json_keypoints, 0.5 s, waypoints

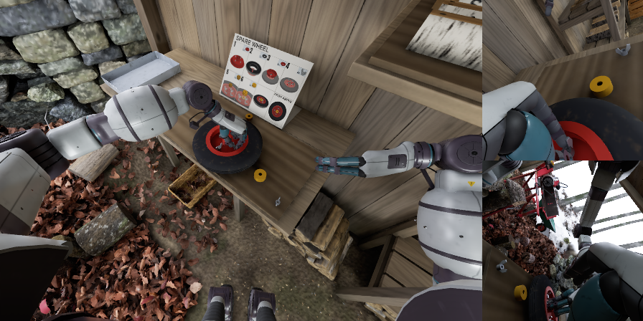R 450 -259 1050, 52 50 -69, -43 85 30, 119, tips 21 -14 152, 30 130 154, 6 130 155. L 596 76 922, 2 0 -100, -5 100 0, 0, tips 20 -45 153, 24 -74 156, 9 -54 93. Base. Head 5 56. Camera 112 6 1527, 55 5 -83, 9 -100 0
{"right": {"points": [388.1, -319.5, 1133.4, 480.0, -318.1, 1029.6, 420.3, -199.7, 1071.4], "thumb": [21.3, -13.6, 151.9], "index": [29.9, 129.6, 153.6], "middle": [5.8, 130.3, 154.5]}, "left": {"points": [593.8, 75.1, 1042.0, 595.1, 85.6, 922.0, 596.0, 65.6, 922.0], "thumb": [20.4, -45.1, 153.1], "index": [23.7, -74.0, 155.7], "middle": [8.6, -54.2, 93.2]}, "base": [0.0, 0.0, 0.000], "head": [0.086, 0.980]}

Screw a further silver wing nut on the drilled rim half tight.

{"right": {"points": [387.9, -319.8, 1133.7, 480.1, -318.5, 1030.1, 420.3, -200.1, 1071.7], "thumb": [21.3, -13.5, 151.9], "index": [30.0, 129.5, 153.6]}, "left": {"points": [592.4, 74.0, 1042.6, 602.2, 79.5, 922.7, 585.6, 68.3, 922.5], "thumb": [21.2, -45.6, 153.0], "index": [24.8, -67.3, 153.7], "middle": [8.7, -54.7, 92.6]}, "base": [-0.1, 0.0, 0.000], "head": [0.083, 0.979]}
